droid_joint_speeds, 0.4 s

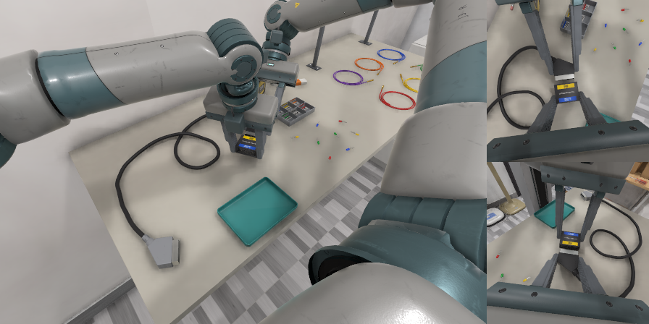R joints -43 120 21 96 -29 77 -116, 470 -398 43, -32 56 -77, 87 50 0, 49. L joints 97 -20 -88 86 86 -80 -133, 430 -329 42, 12 -22 -97, -86 -50 1, 54. Torso joints 574. Camera 116 -55 448, 52 -44 -73, -64 -77 0

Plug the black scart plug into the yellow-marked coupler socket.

[0.02, 0.02, 0.00, 0.03, -0.02, 0.00, 0.02, 0.70, 0.00, -0.03, 0.00, -0.06, -0.01, 0.00, -0.04, 0.65, 0.000]
